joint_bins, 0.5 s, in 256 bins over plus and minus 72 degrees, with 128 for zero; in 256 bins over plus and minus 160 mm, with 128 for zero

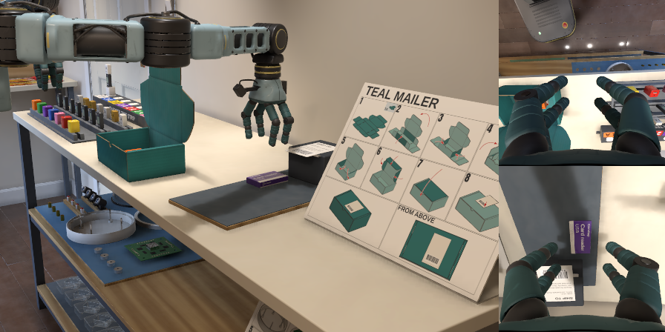R joints 87 44 -89 56 -91 88 107, 591 -375 942, -1 1 -100, 11 99 1, 67, tips 18 -41 131, 19 42 131, -19 41 131, -19 -41 131. L joints 71 62 -58 130 -87 107 141, 364 215 1025, 0 0 -100, 26 97 0, 39, tips 18 28 131, 19 -28 131, -19 -27 131, -19 28 131. Torso joints 700. Base. Camera -415 -1352 1275, 67 69 -28, 72 -70 -1

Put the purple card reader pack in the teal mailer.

120 125 127 122 127 119 126 156 128 128 128 128 129 128 128 129 128 128 128 128 128 128 128 128 128 128 128 90 128 128 128 128 128 128 128 128 128 128 128 128 128 128 128 128
